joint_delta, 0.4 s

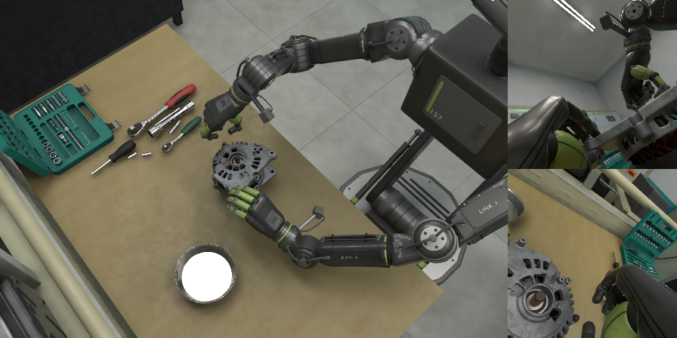R joints 30 48 -5 113 35 -100 34, 486 -396 893, 1 -2 -100, 94 -35 1, 15, tips 17 25 107, 18 65 108, 6 43 74, -11 40 66, -21 39 59. L joints 64 -8 -95 35 40 49 37, 560 -247 876, 23 -92 -30, -10 29 -95, 9, tips 15 -34 123, 21 -58 125, 3 -58 124, -12 -54 121, -28 -56 109. Torso joints 329. Camera 855 181 1968, -30 -37 -88, -76 65 -1

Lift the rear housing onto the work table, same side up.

R500500500500500500500495t500504499i500497499m501500499r500500499l500500498 L502503500502500498501491t502470486i499519492m501510495l500500500
